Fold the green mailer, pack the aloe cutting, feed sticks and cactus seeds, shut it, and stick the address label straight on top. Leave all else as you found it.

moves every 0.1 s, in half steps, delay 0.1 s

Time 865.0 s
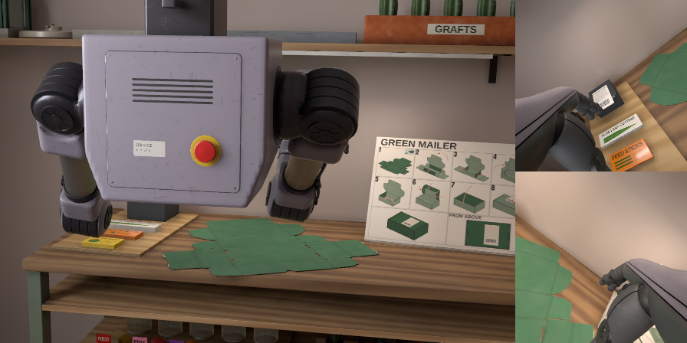C510 R544566667500600500516500599096t515488623i526605624m505606625r484606622l460602603e520574591 L417568667500600500484500401096t515512623i526395624m505394625r484394622l460398603e412586598

hold
Lm500502500
Lm500519499r501511501l501502501
Lm500544485r504542494l505524507
Li500501500m500555462r505563467l511553495
Lm500542456r504551447l512561467
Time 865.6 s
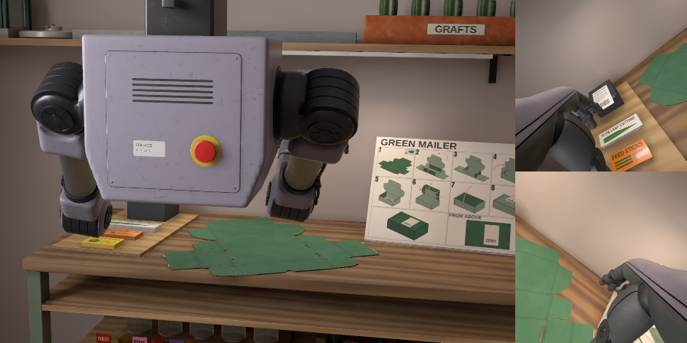C510 R544566667500600500516500599096t515488623i526605624m505606625r484606622l460602603e520574591 L417568667500600500484500401081t515512623i526395625m505438610r488437614l466424610e412586598

Lm500519468r501523457l507539454
Lm500505487r500504478l502511465
Lm500501494r500501493l499498484
Lm500500495r500500495l500499494
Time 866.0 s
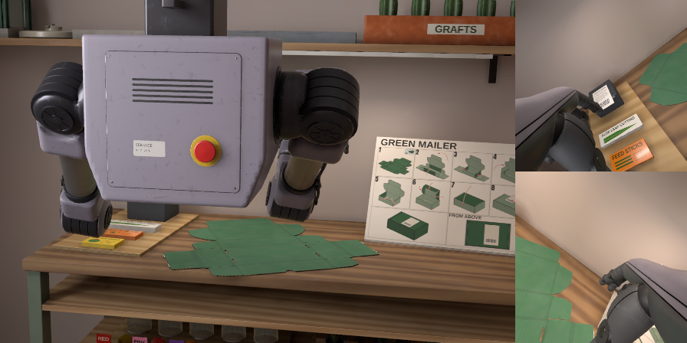C510 R544566667500600500516500599096t515488623i526605624m505606625r484606622l460602603e520574591 L417568667500600500484500401071t515512623i526396624m505457578r489460570l473462563e412586598

Rm500498500 Ll500500496
Rm500481499r501490501l500498501
Rm500456485r504458494l505476507
Rm500444462r505437467l511447495
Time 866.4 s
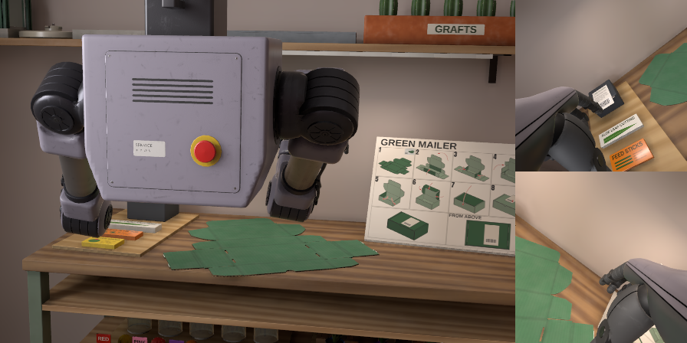C510 R544566667500600500516500599092t515488623i526605624m505585623r485591623l462596606e520574591 L417568667500600500484500401071t515512623i526396624m505457574r489460567l473462559e412586598

Ri500499500m500458456r504448447l512439467
Rm500482468r501477457l507461453
Rr500496478l502489465
Ri500501500m500499494r500499493l499502485
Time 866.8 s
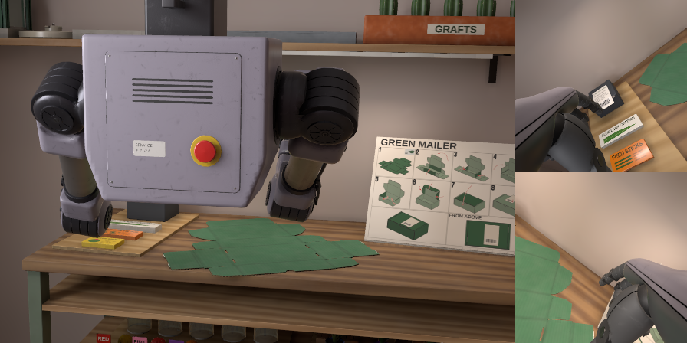C510 R544566667500600500516500599071t515488623i526604625m505544579r489540571l473537566e520574591 L417568667500600500484500401071t515512623i526396624m505457574r489460567l473462559e412586598

Rm500500496r500500495l500501494
hold
Rm500500498r500501498
Re500498496 Le498498495
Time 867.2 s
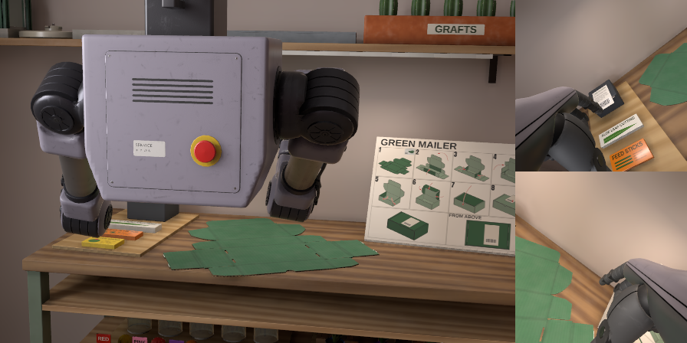C510 R544566667500600500516500599072t515488623i526605625m505544575r489540567l473538560e520574591 L417568667500600500484500401071t515512623i526396624m505457574r489460567l473462559e412586598

R500502500e499494493 L500502500e498494490
R500502500e500494491 Le499494488
Re500494491 Le499494488
Re498492490 Le498490486
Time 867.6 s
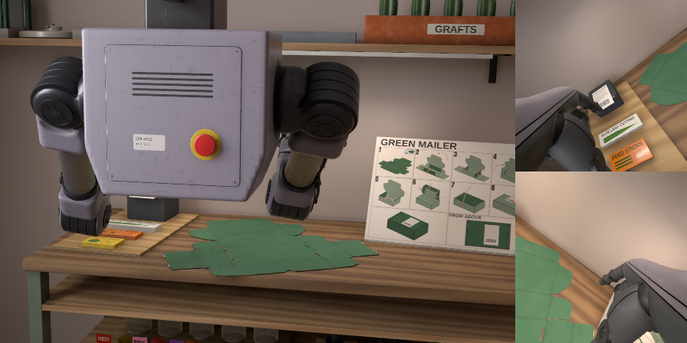C510 R544566667500600500516500599071t515488623i526605625m505544574r489540566l473538560e520572589 L417569667500600500484500401071t515512623i526396624m505457574r489460567l473462559e412584595

Re499488488 Le498488484
Re498488486 Le497486481
Re498486486 Le498486479
Re498484484 Le497484477
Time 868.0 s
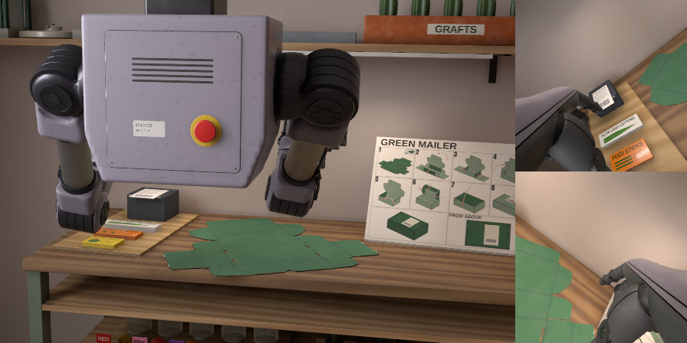C510 R544566667500600500516500599071t515488623i526605625m505544574r489540566l473538560e519569587 L417569667500600500484500401071t515512623i526396624m505457574r489460567l473462559e412581591

Re497482483 Le497482477
R500502500e497482481 Le498480475
Re497480481 Le498478475
Re497478481 Le499476473
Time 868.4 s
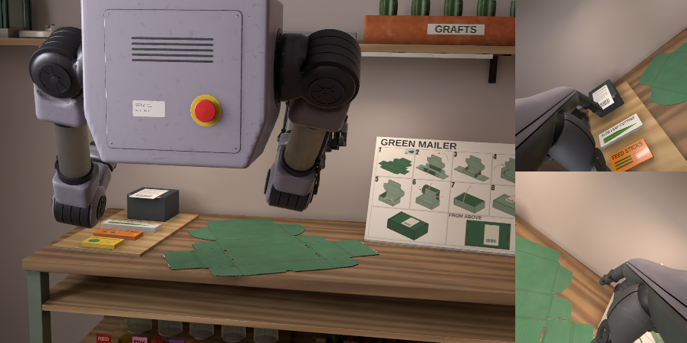C510 R544566667500600500516500599071t515488623i526605625m505544574r489540566l473538560e519565583 L417569667500600500484500401071t515512623i526396624m505457574r489460567l473462559e411577586

Re497476481 Le499474473
Re499476482 Le499474473
Re499476482 Le498474475
Re499476482 Le500472476
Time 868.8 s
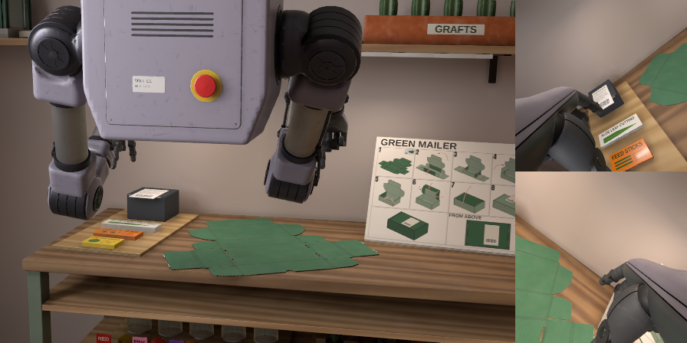C510 R544566667500600500516500599071t515488623i526605625m505544574r489540566l473538560e519560579 L417569667500600500484500401071t515512623i526396624m505457574r489460567l473462559e411571581

Re499474482 Le500472476
Re499474482 Le499472478
Re499474482 Le501470478
Re501472483 Le501470478
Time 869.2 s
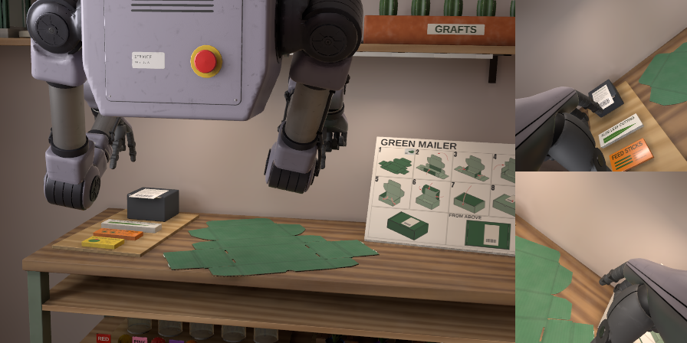C510 R544566667500600500516500599071t515488623i526605625m505544574r489540566l473538560e519555576 L417569667500600500484500401071t515512623i526396624m505457574r489460567l473462559e411566577

Re500472485 Le501468478
Re500472485 Le502468481
Re500472485 Le502468481
Re500470485 Le502466481
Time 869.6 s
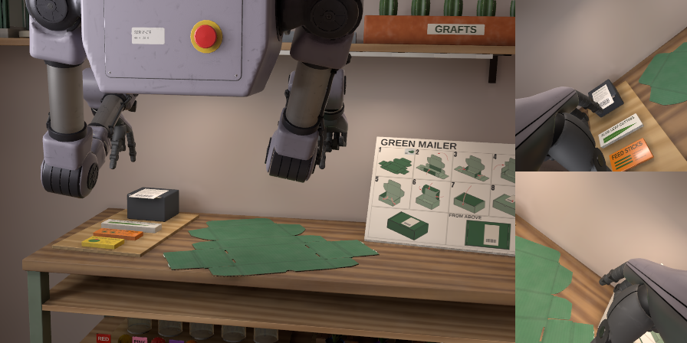C510 R544566667500600500516500599071t515488623i526605625m505544574r489540566l473538560e519547572 L417569667500600500484500401071t515512623i526396624m505457574r489460567l473462559e411557572

Re502468486 Le501466483
R500498500e501468487 Le501466483
Re501468487 Le502466486
Re501468487 Le502464486
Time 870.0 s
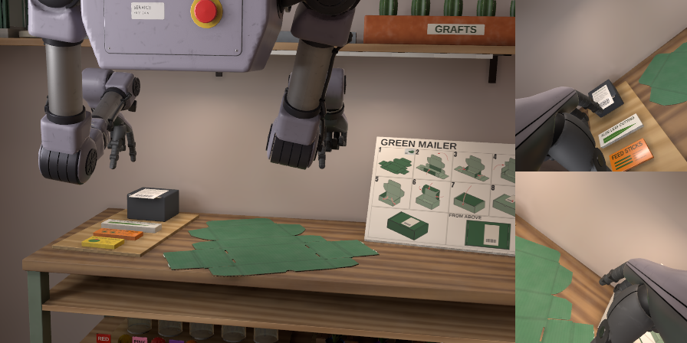C510 R544566667500600500516500599071t515488623i526605625m505544574r489540566l473538560e519540569 L417569667500600500484500401071t515512623i526396624m505457574r489460567l473462559e411549568

Re503466488 Le502464486
Re502472490 Le502470490
Re501480492 L500498500e501478492
Re501482494 Le501482494
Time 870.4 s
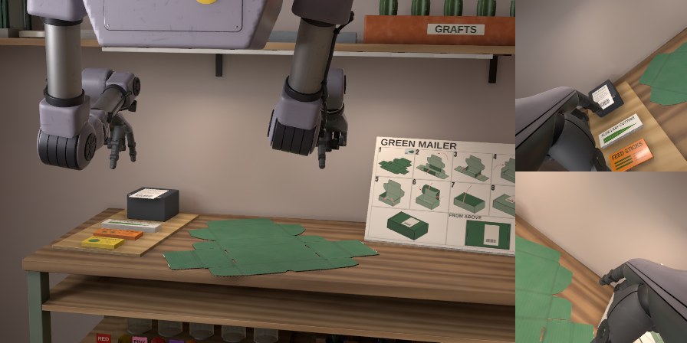C510 R544566667500600500516500599071t515488623i526605625m505544574r489540566l473538560e520535568 L417569667500600500484500401071t515512623i526396624m505457574r489460567l473462559e412544566

Re502484496 Le502484495
R500498500e502486496 Le502486496
Re501490498
hold
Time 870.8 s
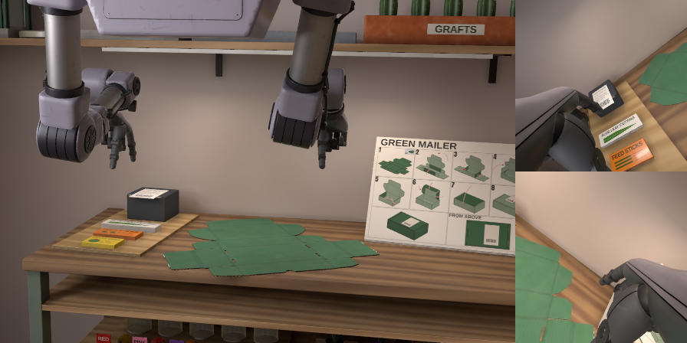C510 R544566667500600500516500599071t515488623i526605625m505544574r489540566l473538560e520531567 L417569667500600500484500401071t515512623i526396624m505457574r489460567l473462559e412540565

hold
hold
hold
R499520478498498505500t500503501i500497501 L509520480496508498500t500497501i499507501
R498546451496496509500t500506501i499494501 L520544456491518496500t500494501i499510501
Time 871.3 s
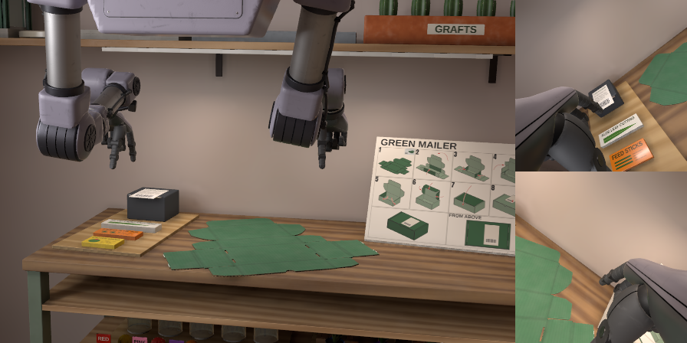C510 R544567666499600499515501599071t515488623i526605625m505544574r489540566l473538560e520532565 L418570666501600499482499402070t515512623i526397625m505457574r489460567l473462559e412540564

R495570419492488512500t500509501i499491501 L530566428487530494500t500491501i499512501
R488582400491478511500t500510500i499490500 L538576410486538492500t500490500i499511497
R483580396490470508500t500510499i499490499 L542572401490538489500t500490499i499511492
R477578389490462507500t500510495i499490494 L543568394490540487500t500490495i499510488
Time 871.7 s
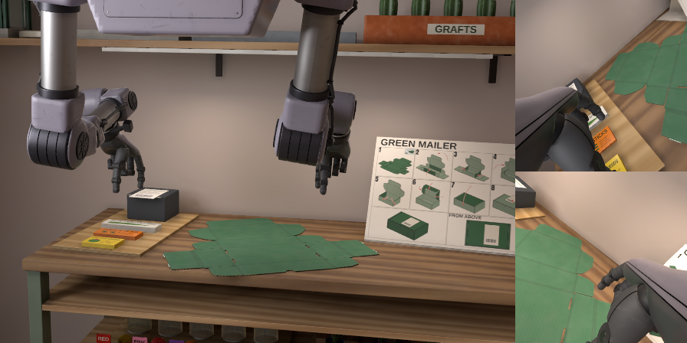C510 R542584645492599492500508600052t515500624i525592626m505544574r489540566l473538560e523539549 L426585647505599490457493410049t515500624i524414622m505457574r489460567l473462559e411542551

R475572386491454505500t500511490i499490490 L542562387493542486500t500489490i499509487
R472566382493450506500t500511486i499490486 L541554385496542485500t500489486i499509491
R472556382496446505500t500510488i499491489 L537548383499540487500t500490489i499510496
R469552379498442504500t500510493i499491494 L533544377501540487500t500490493i500504499
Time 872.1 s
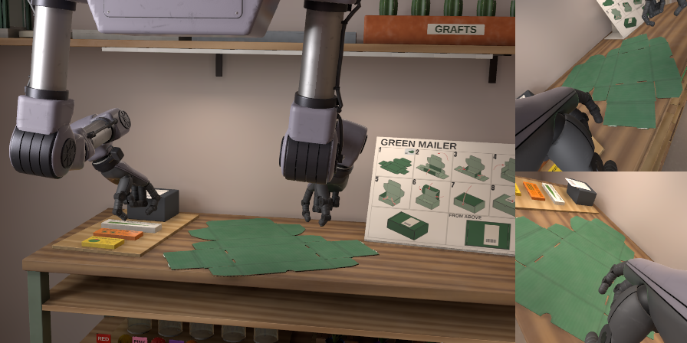C510 R536599619494599485463512592031t515515611i524577611m505544574r489540566l473538560e525543529 L435598622510598485431496428029t515485611i523426609m505457574r489460567l473462559e409542533

R468544372502440505500t500507499i500497500 L528540370503540488500t500490498i500504500
R467538369505438509500t500506499i499494498m500500499r500500499l500500499 L524534368505540489500t500498499i499504500r500500499
R469530370507440510500t500501500i500499500m500500501r500500499l500500499 L519530368509540491500t500495498i499510497m500500498r500500498l500500498
R470524371510442511500t500503499i500496499m500500501r500499500l500500499 L514526370511538494500t500500499i500501500m500500501r500500499l500500501
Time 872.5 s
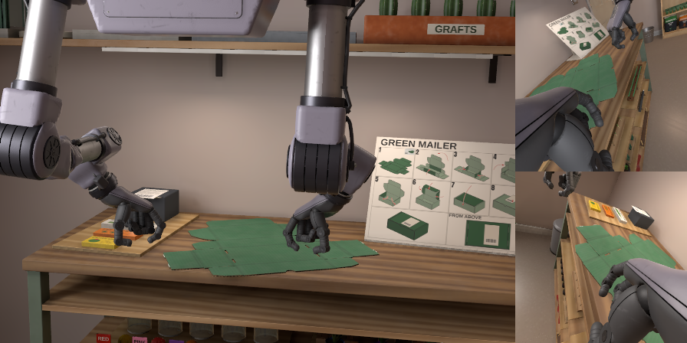C510 R529607591496599486426506567020t515522608i523571609m505544574r489540566l473538559e527542509 L441605593513598486412504452019t515478608i523433609m505457574r489460566l473462559e408538514

R470518366513442510500t500501500i500497500m500500501r500499500 L508524365512538497500t500499500i500501500m500500501l500500501
R473512361513442510500t501509498i499490496m500500497r500500498l500500499 L505522362513538495500t500499501i500496502r500500501l500500501
R476508362515444511500t500500501i500499500m500500499r500501500l500500501 L498516363516538498500t500499501
R479508366515448511500t500501500i500498500l500500501 L493512368517536501500
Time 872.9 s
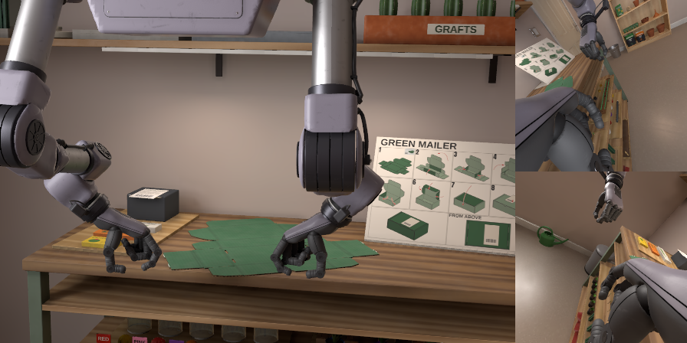C510 R522610561493600495404495529011t516527607i523564607m505544573r489540565l473538558e530536487 L442610564511599494403510480017t515476608i523432610m505457574r489460566l473462560e409528493

R489506388512458508500t499497501i500504502 L494508392513530499500
R493504418509468504500m500500501r500500501 L493502422511522500500
R496502459505482502500 L495500458506512501500
R499500487t500499500
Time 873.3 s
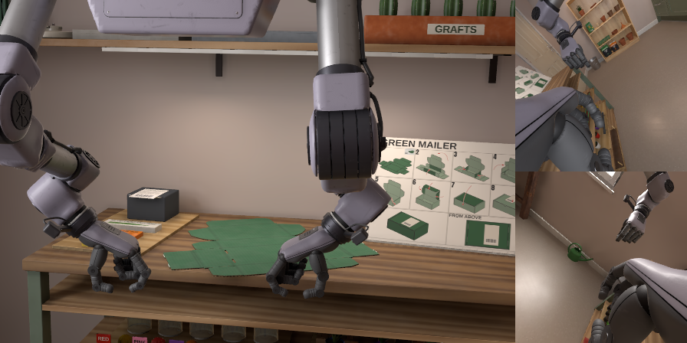C510 R520611543490599501401490505016t515525608i523568609m505543574r489540566l473538559e531530477 L441611546511599500401511497017t515476608i523432610m505457574r489460566l473462560e409521483

hold
hold
hold
B505498502
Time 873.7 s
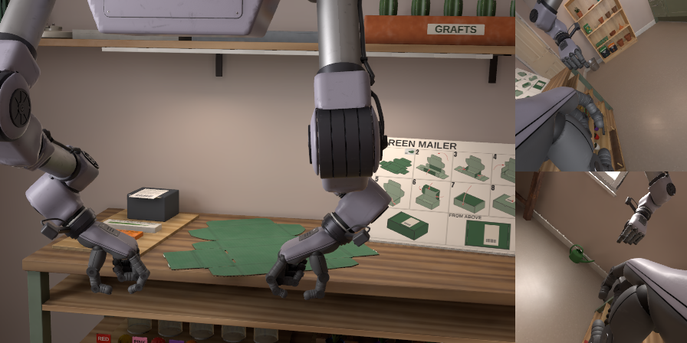C510 R520611543490599501401490504016t515524608i523568609m505543574r489540566l473538559e531529476 L440611546511599500401511497017t515476608i523432610m505457574r489460566l473462560e409520482

L500500500 B513493506
B522489511
R505500504 B530485515
B538481519
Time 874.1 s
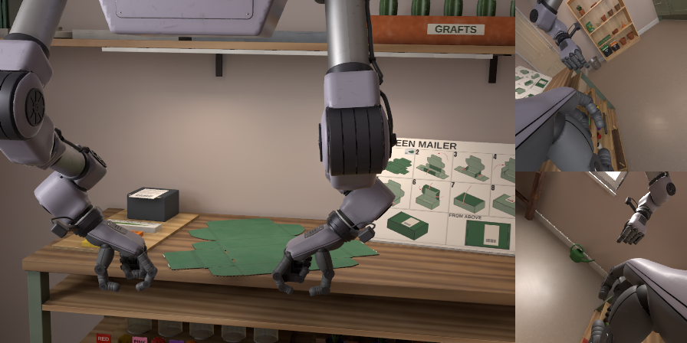C510 R525611552490599500401490501017t515524608i523568609m505544574r489540566l473538559e538529486 L445611552511599501401511494017t515476608i523432610m505457574r489460566l473462560e416520488

B545477522
B551474525
B554473527
B559472529
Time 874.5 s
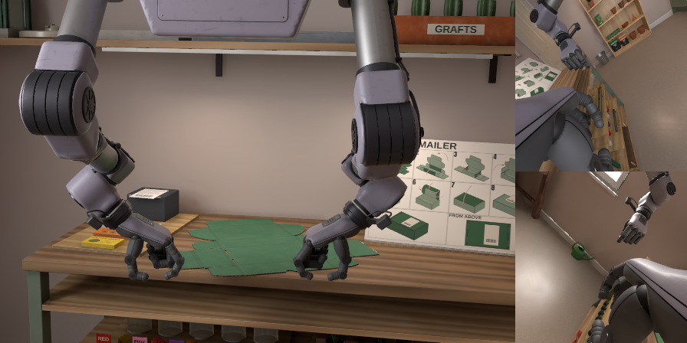C510 R537611575490599500401490494017t515524608i523568609m505544574r489540566l473538559e555530510 L457611570511599502401511487017t515476608i523432610m505457574r489460566l473462560e432520504

B561471530
B560471529
B560471529
B557472528
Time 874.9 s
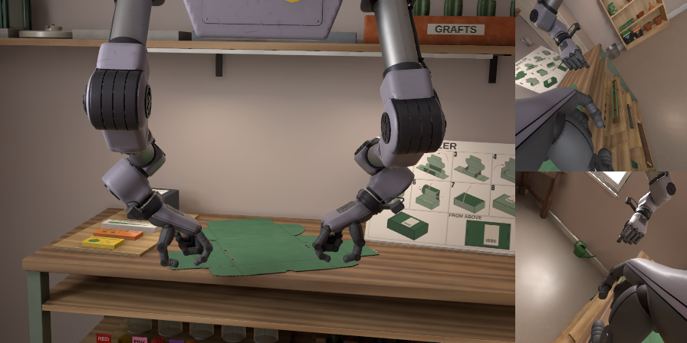C510 R547611602490599499402490486017t515524608i523568609m505544574r489540566l473538559e568530534 L468611590511599502403511479017t515476608i523432610m505457574r489460566l473462560e446520520

B553474526
B547476524
B541480520
B534483517
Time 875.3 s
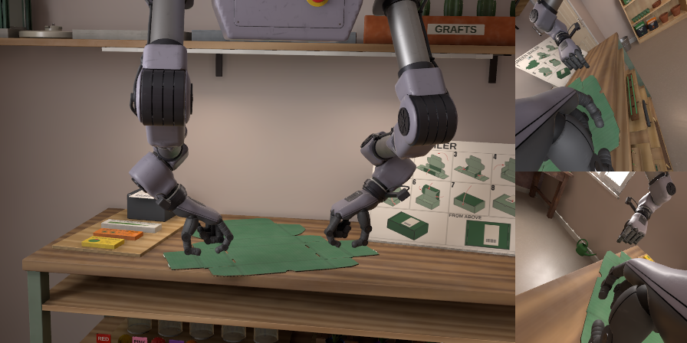C510 R556611631490599498403490478017t515524608i523568609m505544574r489540566l473538559e584530569 L478611612510599503405511471017t515476608i523432610m505457574r489460566l473462560e464520543

B527487513
B518491509
B508495505
hold
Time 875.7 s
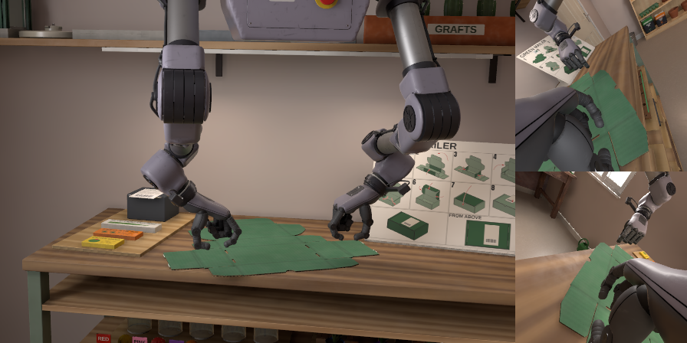C510 R558611642490599498404490475017t515524608i523568609m505544574r489540566l473538559e588530581 L481611621510599504406511468017t515476608i523432610m505457574r489460566l473462560e469520551

hold
hold
hold
hold
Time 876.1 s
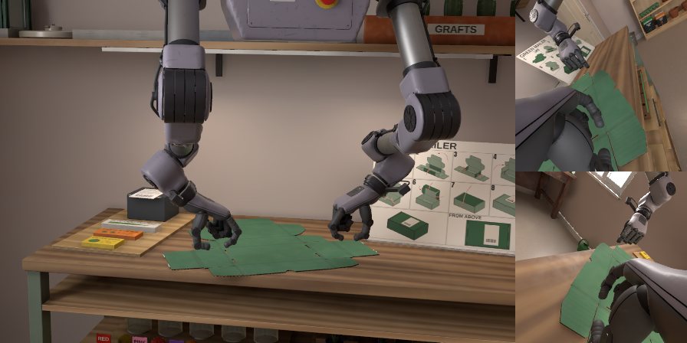C510 R558611641490599498404490475017t515524608i523568609m505544574r489540566l473538559e588530580 L481611620510599504406511468017t515476608i523432610m505457574r489460566l473462560e469520550

hold
R501504498 L498504499
R508522497 L494522495
R514542493500502500500 L488540488500502500500
R511548494 L492548490
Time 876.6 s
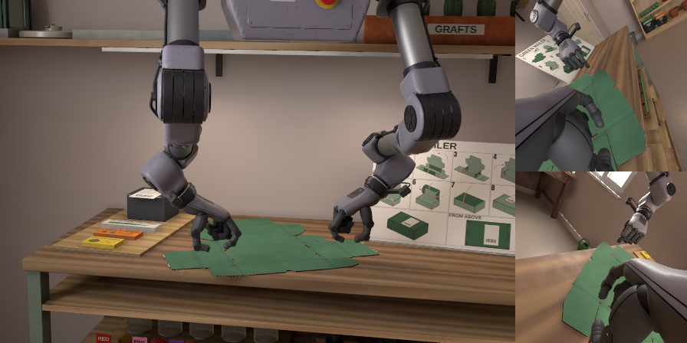C510 R559614640490599497404490475017t515524608i523568609m505544574r489540566l473538559e589530582 L480614619510599503406511468017t515476608i523432610m505457574r489460566l473462560e467521551

R505546498 L497548497
R500534500 L502536501
R496520498 L504520502
R493510497 L506510501
